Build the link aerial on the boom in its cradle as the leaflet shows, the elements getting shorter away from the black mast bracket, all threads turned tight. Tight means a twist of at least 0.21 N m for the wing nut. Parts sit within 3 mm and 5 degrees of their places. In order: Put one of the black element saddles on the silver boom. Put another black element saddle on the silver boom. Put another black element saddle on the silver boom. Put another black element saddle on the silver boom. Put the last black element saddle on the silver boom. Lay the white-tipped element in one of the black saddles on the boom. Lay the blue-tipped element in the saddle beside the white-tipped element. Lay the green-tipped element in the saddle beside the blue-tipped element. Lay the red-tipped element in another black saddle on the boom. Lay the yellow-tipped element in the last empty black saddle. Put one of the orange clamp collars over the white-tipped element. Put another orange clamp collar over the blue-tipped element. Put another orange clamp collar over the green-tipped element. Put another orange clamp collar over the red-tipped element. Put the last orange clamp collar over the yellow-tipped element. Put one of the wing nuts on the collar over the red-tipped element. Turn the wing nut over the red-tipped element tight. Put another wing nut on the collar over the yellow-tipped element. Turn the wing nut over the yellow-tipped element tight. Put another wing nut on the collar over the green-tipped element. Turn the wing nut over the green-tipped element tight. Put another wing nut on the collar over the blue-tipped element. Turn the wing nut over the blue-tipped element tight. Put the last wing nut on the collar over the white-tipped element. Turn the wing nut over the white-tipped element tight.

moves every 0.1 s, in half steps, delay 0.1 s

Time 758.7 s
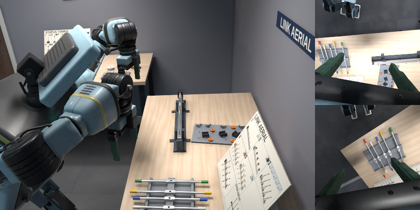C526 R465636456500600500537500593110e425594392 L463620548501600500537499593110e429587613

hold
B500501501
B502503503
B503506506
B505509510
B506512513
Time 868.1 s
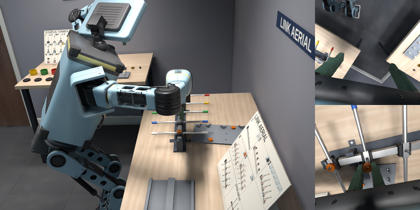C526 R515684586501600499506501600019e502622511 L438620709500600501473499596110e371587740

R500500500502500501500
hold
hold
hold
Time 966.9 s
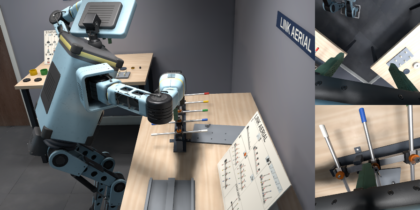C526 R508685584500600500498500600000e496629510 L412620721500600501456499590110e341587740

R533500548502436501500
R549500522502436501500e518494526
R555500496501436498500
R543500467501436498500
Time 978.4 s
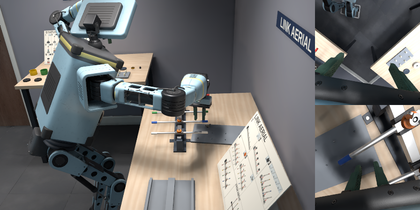C526 R543698597499600500410500544029e507634530 L412620721500600501456499590110e341587740

R550538518501518498500e514512542
R523518508501508498500
hold
hold
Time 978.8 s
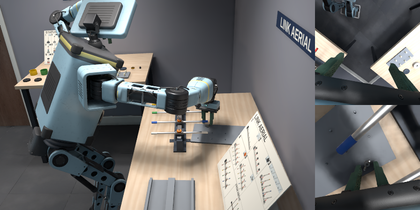C526 R550704599500600500414500552029e509636536 L412620721500600501456499590110e341587740

hold
R503514499
R503528499
R501528498
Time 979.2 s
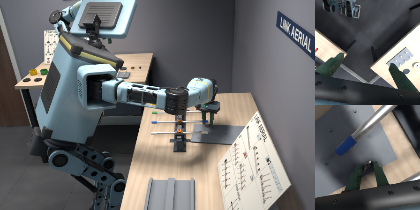C526 R550707599500600500414500552029e509637536 L412620721500600501456499590110e341587740

R500518500
R499510502
hold
R500502500500500500471
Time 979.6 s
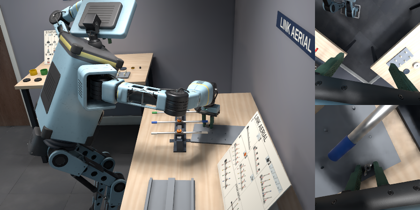C526 R550709599500600500414500552029e509638536 L412620721500600501456499590110e341587740

hold
hold
hold
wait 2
R500462500
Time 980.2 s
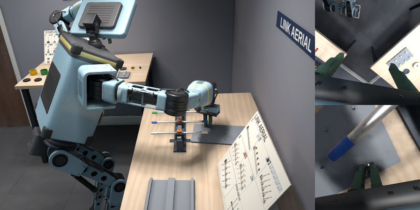C526 R550709599500600500414500552013e509638536 L412620721500600501456499590110e341587740

R496420498500504500500
R488394489500526500500e495454475
R472400471499548502500e489454462
R447432446499558502500
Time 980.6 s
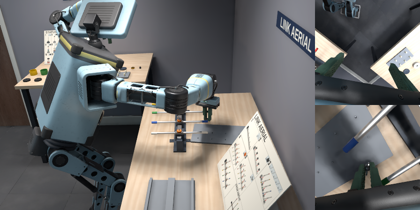C526 R548692597501600500422501563013e508630530 L412620722500600501456499590110e341587740

R426468426501562503500
R417488414501564503500
R413496412499562502500
R413498412499562502500
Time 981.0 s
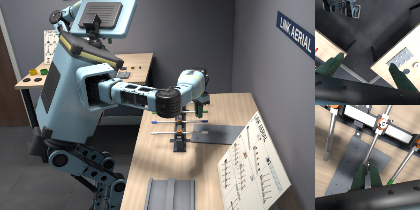C526 R533684581501600500458500591013e496629510 L412620721500600501456500590110e341587740

R417498414501562503500
R426500423501554503500
R439500437499544502500
R464500465499526502500
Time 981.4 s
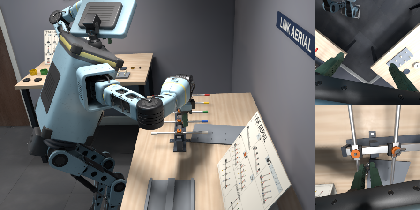C526 R516684564501600500500500600013e479628494 L412620721500600501456500590110e341587740

R488500489
hold
hold
R496504500
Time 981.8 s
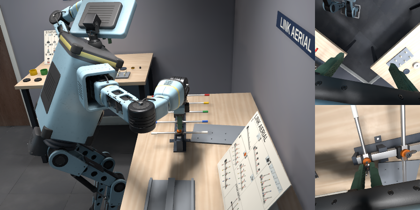C526 R513684561500600500507500600013e477628493 L412620722500600501456499590110e341587740

R491506500
R493506501
R497506501
R500508500
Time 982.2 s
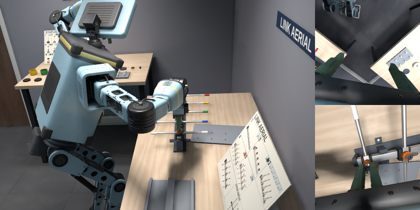C526 R511685561500600500507500600013e477628493 L412620721500600501456499590110e341587740

R500508500500502500500
R498506499500512500500
R498506499500526500500
R498504499500552500500
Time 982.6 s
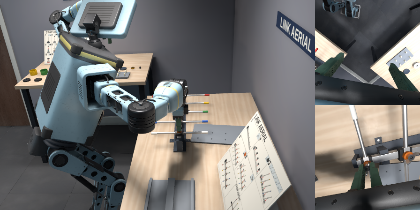C526 R512687561500600500513500599013e477628493 L412620721500600501456499590110e341587740

R498504499499576502500
R500504500499586502500
R500504500499582502500
R499504502500552500500
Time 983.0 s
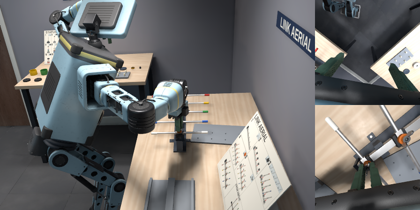C526 R512687561500600500563500577013e477628493 L412620721500600501456499590110e341587740

R499504502500520500500
hold
hold
R500504500500500500510
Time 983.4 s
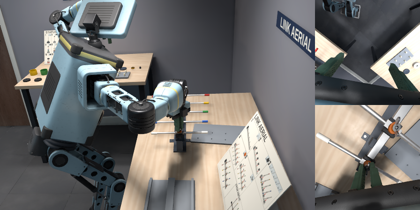C526 R512687561500600500575500566013e477628493 L412620721500600501456499590110e341587740

hold
hold
hold
R500496500
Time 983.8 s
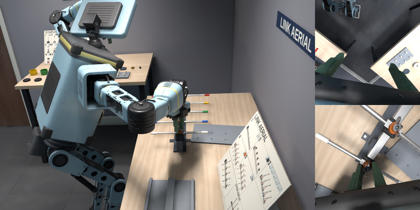C526 R512687561500600500575500567023e477629493 L412620721500600501456499590110e341587740

R499482502
R499470502
R500468500
R503474499500500500477
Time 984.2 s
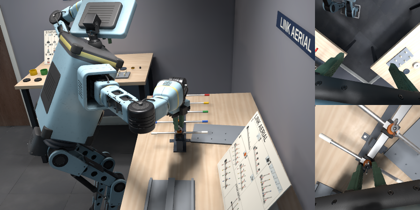C526 R511683561501600500575500566023e477628493 L412620721500600501456499590110e341587740

R521486507
R536502513
R527520510
R510528499500496500500
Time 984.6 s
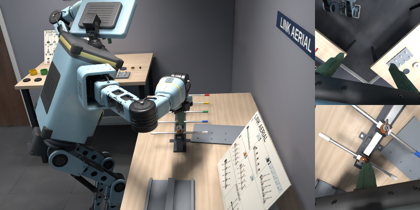C526 R516681563500600500575500566000e480628495 L412620721500600501456499590110e341587740

R499520477500474500500
R495506459500454500500
R476500460500444500500
R458500473500442500500
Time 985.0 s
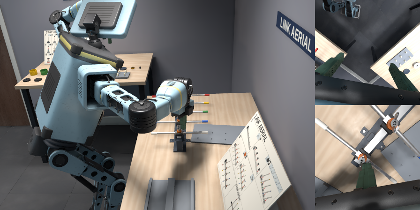C526 R516684557500600500557500582000e474628491 L412620721500600501456499590110e341587740

R448500499500440500500
R452500526500440500500
R473500547500442500500
R499500556502442501500
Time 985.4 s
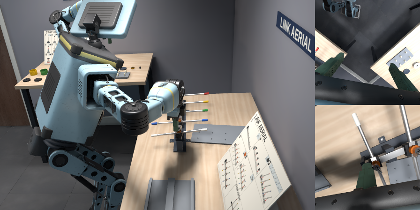C526 R506684559501600499515501599000e474628491 L412620721500600501456499590110e341587740

R525500550502442501500
R546500532500442500500
R554500502500442500500
R550500475500442500500
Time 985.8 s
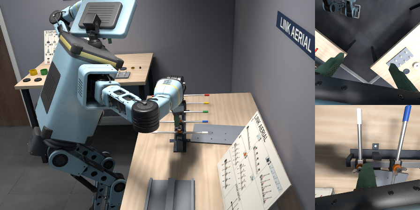C526 R512684567500600500471500596000e482630497 L412620721500600501456499590110e341587740

R529500454501442498500
R507500445501442498500
R478502449501442498500
R456502467501440498500
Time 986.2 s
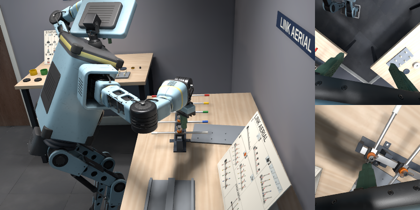C526 R516685558500600500433500575000e475628491 L412620721500600501456499590110e341587740

R446500496500440500500
R448500524500442500500
R469500545500442500500
R494500553500442500500
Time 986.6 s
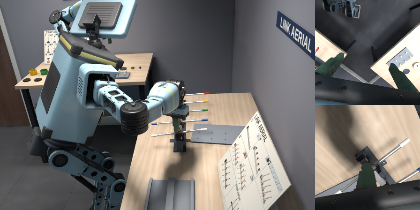C526 R506685558501600500408501538000e473627490 L412620721500600501456499590110e341587740

R521500550499442502500e555510537 Le500500500
R544500537500442500500
R555498507501442498500
R552502480501442498500
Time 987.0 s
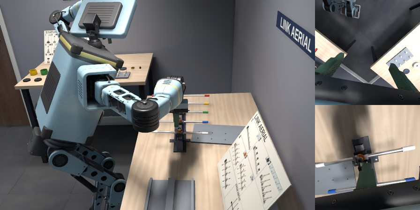C526 R512685567500600499400500495000e482629497 L412620722500600501456499590110e341587740

R533502456500442500500
R509500446500440500500
R483500448501442498500
R458500464501442498500
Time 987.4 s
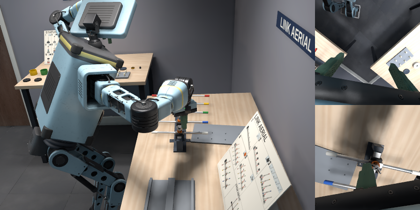C526 R517685558500600500412500452000e475628492 L412620721500600501456499590110e341587740

R447500489500440500500
R447500519500440500500
R464502542500442500500
R487500554499442502500
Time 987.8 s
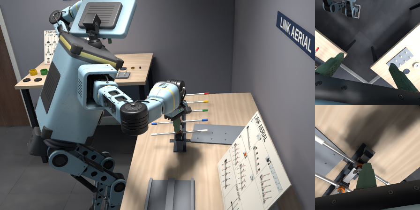C526 R506685558501600500441500419000e473628490 L412620721500600501456499590110e341587740

R517500552500442500500
R540500540502442501500
R551500512502442501500
R553500486501442498500
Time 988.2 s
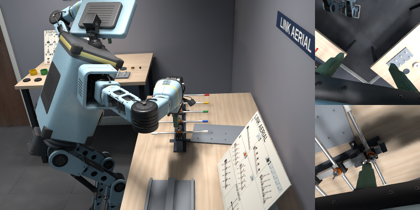C526 R511685567500600499482499402000e482630496 L412620722500600501456499590110e341587740

R535500464501442498500
R510502453501446498500
R501500464501466498500
R500500484
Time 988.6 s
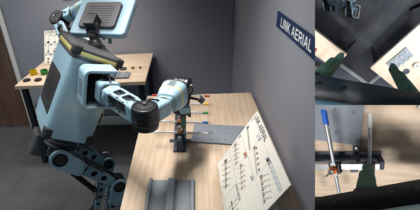C526 R517685560500600500522500403000e477629493 L412620722500600501456500590110e341587740

hold
hold
hold
hold
